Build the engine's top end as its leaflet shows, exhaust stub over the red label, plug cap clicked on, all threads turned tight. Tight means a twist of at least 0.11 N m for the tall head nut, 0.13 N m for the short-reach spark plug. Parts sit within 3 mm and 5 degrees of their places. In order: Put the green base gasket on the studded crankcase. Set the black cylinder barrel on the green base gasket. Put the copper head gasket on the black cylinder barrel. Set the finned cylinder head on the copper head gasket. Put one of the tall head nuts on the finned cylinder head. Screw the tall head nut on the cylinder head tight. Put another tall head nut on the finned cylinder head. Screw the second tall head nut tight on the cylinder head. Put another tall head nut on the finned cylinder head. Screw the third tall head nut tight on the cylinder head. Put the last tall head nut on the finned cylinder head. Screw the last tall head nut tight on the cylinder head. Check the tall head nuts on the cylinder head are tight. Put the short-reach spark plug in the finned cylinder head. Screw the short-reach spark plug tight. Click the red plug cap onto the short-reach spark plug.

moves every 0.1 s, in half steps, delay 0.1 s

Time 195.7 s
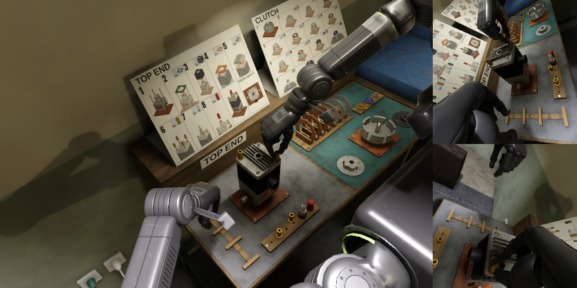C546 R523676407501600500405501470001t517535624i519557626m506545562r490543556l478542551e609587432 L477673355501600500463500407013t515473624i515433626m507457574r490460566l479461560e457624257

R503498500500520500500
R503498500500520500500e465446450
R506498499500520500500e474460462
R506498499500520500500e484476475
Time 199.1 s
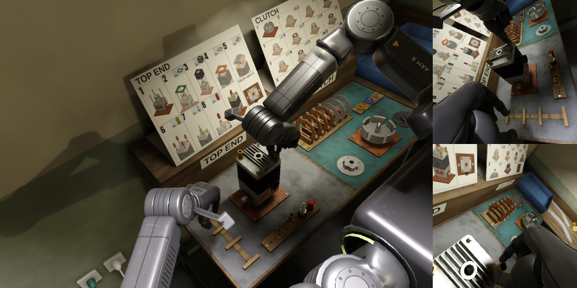C546 R523676407500600500560500580007t517531625i516561626m507545562r490542556l478542551e570594418 L477673355501600500463500407013t515473624i515433626m507457574r490460566l479461560e457624257

Rt499497500i499505499m500499508r500497505l501498506
Rm500500505r500499506l500499503
Ri499500500m500500503l500500502
Rm500500502r500501503l500500502
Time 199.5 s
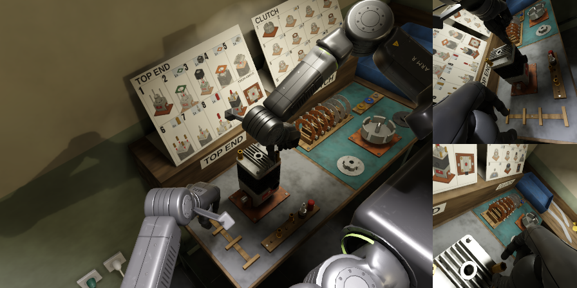C546 R523676406500600500560500580014t516527625i515567625m507543570r490540563l478540556e570594418 L477673355501600500463500407013t515473624i515433626m507457574r490460566l479461560e457624257

Ri500499500m500500502r500500502
R503496500m500500502r500500502
R503492500m500500502l501500502
R503484500m500500502
R507474495500496500500m500500502
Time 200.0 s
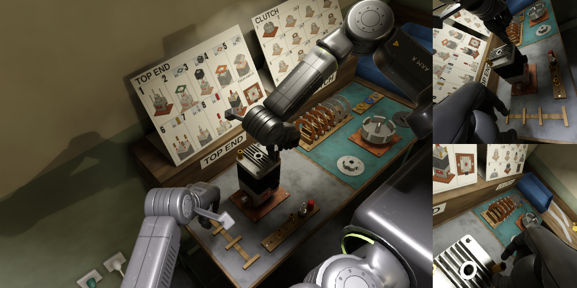C546 R523675406500600500560500580013t516527625i515566626m507543572r490540566l478540558e570594418 L477673355501600500463500407013t515473624i515433626m507457574r490460566l479461560e457624257

R512460481500484500500
R518466461500464500500
R529500434500436500500
R536540419500414500500e495492491
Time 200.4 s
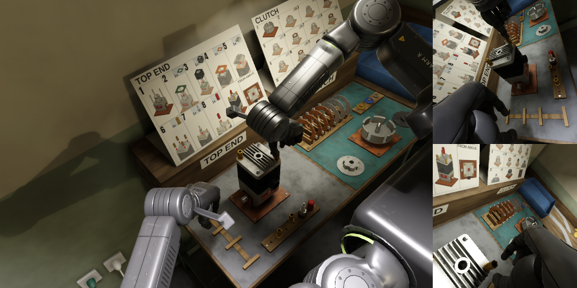C546 R524670403500600500551500586013t516527625i515566626m507543574r490541566l479540559e572590418 L477673355501600500462500407013t515473624i515433626m507457574r490460566l479461560e457624257

R536568419500400500500e487506495
R530580432500394500500e486534512
R523590447498390499500e496590548
R517596465497392500500e518632575
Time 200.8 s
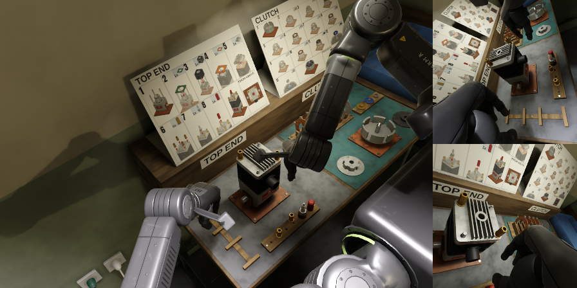C546 R530680389500600501493499600013t516527625i515566626m507543574r490541566l479540559e571591417 L477673355501600500462500407013t515473624i515433626m507457574r490460566l479461560e457624257

R510604480497394500500e545656586
R507608491499400502500e560636572
R504610495500408503500e554598548
R503598500500426503500e541554529
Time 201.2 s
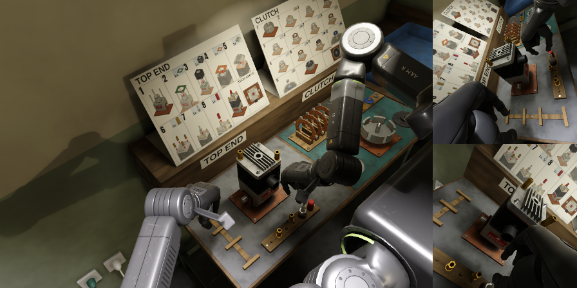C546 R532700383501600499430501572013t516527625i515566626m507543574r490541566l479540559e577616431 L477673355501600500462500407013t515473624i515433626m507457574r490460566l479461560e457624257

R502574501502450501500e528538519
R502546504500472500500e526534513
R502520504
hold
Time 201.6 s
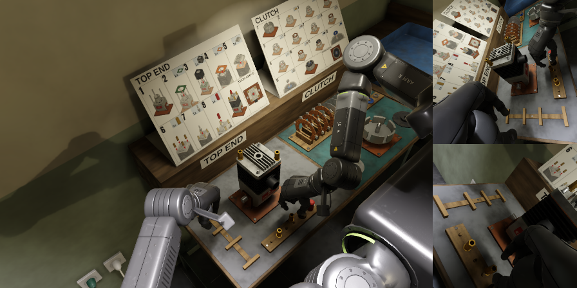C546 R533714383501600500409501541013t516527625i515566626m507543574r490541566l479540559e583626435 L477673355501600500463500407013t515473624i515433626m507457574r490460566l479461560e457624257

hold
hold
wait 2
R500500503
hold
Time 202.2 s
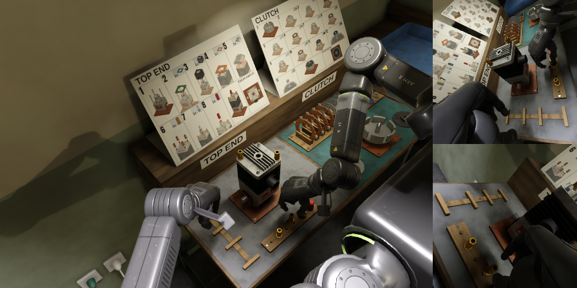C546 R533715383501600500408501540013t516527625i515566626m507543574r490541566l479540559e584627436 L477673355500600500462500407013t515473624i515433626m507457574r490460566l479461560e457624257

R500498503
R502498501
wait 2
R501506498
R501514498
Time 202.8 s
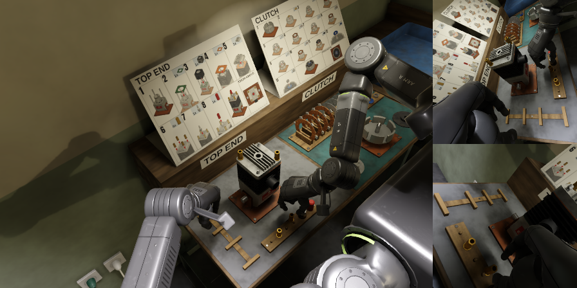C546 R532715384501600500408501540013t516527625i515566626m507543574r490541566l479540559e584627436 L477673355501600500462500407013t515473624i515433626m507457574r490460566l479461560e457624257

R501526498e506538502
R503530500e515550504
R502526501
R502516501
